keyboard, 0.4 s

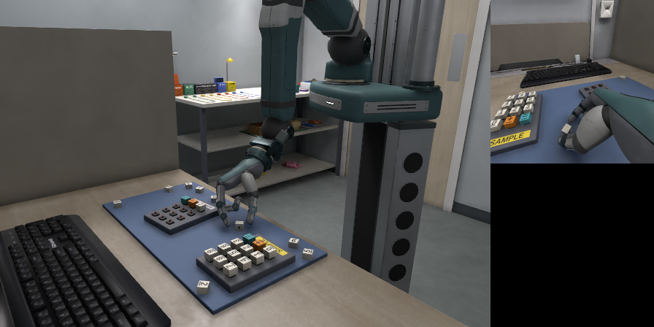R -14 335 682, 11 74 -67, -99 6 -10, 15, tips 15 25 124, 15 69 126, 6 43 74. Camera 365, 0 30 95, 100 0 0

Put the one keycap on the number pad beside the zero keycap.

> a1 f3 x2 thumb 0 2 0 index 0 -3 0
